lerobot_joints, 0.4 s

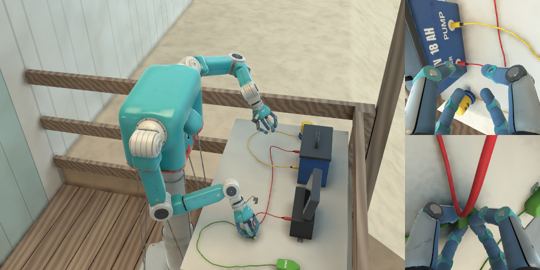R joints -1 1 -20 106 -26 -84 96, 411 -246 19, 46 -30 -83, 11 -91 39, 7, tips 0 -16 121, 4 0 114, 0 5 115, -18 0 122. L joints 45 62 -53 131 -134 81 -70, 429 238 205, 49 -8 -87, -72 -60 -35, 35, tips 0 24 123, 24 0 123, 0 -24 123, -24 0 123. Torso joints 594. Base. Camera 524 -1410 1395, -20 78 -60, 98 22 -4
{"right_j1.pos": -0.6, "right_j2.pos": 1.4, "right_j3.pos": -20.2, "right_j4.pos": 106.2, "right_j5.pos": -25.5, "right_j6.pos": -84.1, "right_j7.pos": 96.3, "right_grip.pos": 6, "right_thumb_x.pos": 0.0, "right_thumb_y.pos": -15.9, "right_thumb_z.pos": 120.7, "right_index_x.pos": 4.5, "right_index_y.pos": 0.0, "right_index_z.pos": 114.4, "right_middle_x.pos": 0.0, "right_middle_y.pos": 5.0, "right_middle_z.pos": 114.8, "right_ring_x.pos": -18.3, "right_ring_y.pos": 0.0, "right_ring_z.pos": 122.5, "left_j1.pos": 45.1, "left_j2.pos": 62.4, "left_j3.pos": -53.3, "left_j4.pos": 131.5, "left_j5.pos": -134.3, "left_j6.pos": 80.8, "left_j7.pos": -69.8, "left_grip.pos": 28, "left_thumb_x.pos": 0.0, "left_thumb_y.pos": 24.2, "left_thumb_z.pos": 123.5, "left_index_x.pos": 23.7, "left_index_y.pos": 0.0, "left_index_z.pos": 122.9, "left_middle_x.pos": 0.0, "left_middle_y.pos": -24.4, "left_middle_z.pos": 123.1, "left_ring_x.pos": -24.0, "left_ring_y.pos": 0.0, "left_ring_z.pos": 123.2, "t1.pos": 594.3, "forward.pos": 0.0, "left.pos": 0.0, "turn_left.pos": 0.0}

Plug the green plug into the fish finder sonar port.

{"right_j1.pos": -0.2, "right_j2.pos": 0.9, "right_j3.pos": -20.0, "right_j4.pos": 108.6, "right_j5.pos": -25.5, "right_j6.pos": -86.9, "right_j7.pos": 94.8, "right_grip.pos": 0, "right_thumb_x.pos": 0.0, "right_thumb_y.pos": 7.8, "right_thumb_z.pos": 104.1, "right_index_x.pos": -15.6, "right_index_y.pos": 0.0, "right_index_z.pos": 98.0, "right_middle_x.pos": 0.0, "right_middle_y.pos": -16.6, "right_middle_z.pos": 97.4, "right_ring_x.pos": 19.2, "right_ring_y.pos": 0.0, "right_ring_z.pos": 90.0, "left_j1.pos": 45.1, "left_j2.pos": 62.5, "left_j3.pos": -53.3, "left_j4.pos": 131.5, "left_j5.pos": -134.3, "left_j6.pos": 80.8, "left_j7.pos": -69.8, "left_grip.pos": 28, "left_thumb_x.pos": 0.0, "left_thumb_y.pos": 24.9, "left_thumb_z.pos": 123.0, "left_index_x.pos": 23.8, "left_index_y.pos": 0.0, "left_index_z.pos": 122.9, "left_middle_x.pos": 0.0, "left_middle_y.pos": -24.0, "left_middle_z.pos": 123.0, "left_ring_x.pos": -23.6, "left_ring_y.pos": 0.0, "left_ring_z.pos": 123.2, "t1.pos": 594.3, "forward.pos": 0.1, "left.pos": 0.0, "turn_left.pos": 0.0}
